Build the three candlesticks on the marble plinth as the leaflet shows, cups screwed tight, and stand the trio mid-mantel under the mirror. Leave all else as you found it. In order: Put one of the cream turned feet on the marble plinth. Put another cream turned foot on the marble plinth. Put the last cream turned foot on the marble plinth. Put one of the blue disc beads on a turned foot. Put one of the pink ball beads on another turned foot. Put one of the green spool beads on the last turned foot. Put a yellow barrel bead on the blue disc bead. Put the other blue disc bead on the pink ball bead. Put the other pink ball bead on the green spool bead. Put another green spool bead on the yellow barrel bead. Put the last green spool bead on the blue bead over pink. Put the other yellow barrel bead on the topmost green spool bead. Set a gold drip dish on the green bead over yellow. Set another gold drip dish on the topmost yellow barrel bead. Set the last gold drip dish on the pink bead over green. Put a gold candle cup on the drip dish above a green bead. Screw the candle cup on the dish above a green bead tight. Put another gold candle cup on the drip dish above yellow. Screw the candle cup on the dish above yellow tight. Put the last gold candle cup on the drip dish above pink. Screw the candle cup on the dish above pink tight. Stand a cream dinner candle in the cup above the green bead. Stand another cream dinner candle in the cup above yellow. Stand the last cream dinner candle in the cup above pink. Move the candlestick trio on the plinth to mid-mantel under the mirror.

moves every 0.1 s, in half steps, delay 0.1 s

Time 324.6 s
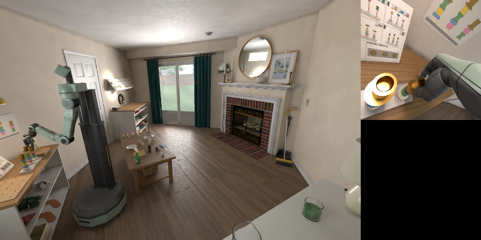C517 R086676619500600502403499524014t519533648i521578649m508554576r486552567e194655614

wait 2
Rt501508498i501492498m500500501r500500501
Rt500496500i500504500m500500503r500499502
Rt498496500i502505500m500500504r500499503
Rt491498500i508502500r500499503
Rt485504500i514497500m500500502
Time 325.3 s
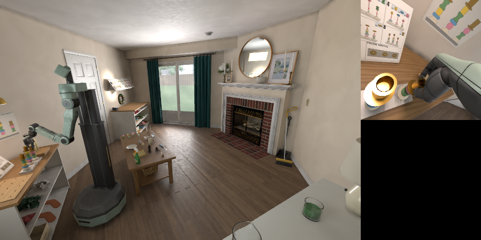C517 R086676619500600502403499524018t519530648i521581649m508553579r486551570e194655614

Rt483508500i516492500m500500502r500500502
Rt489510500i510491500r500500502
Rt499511500i501490499m500500502
Rt509514499i494487497r500500501
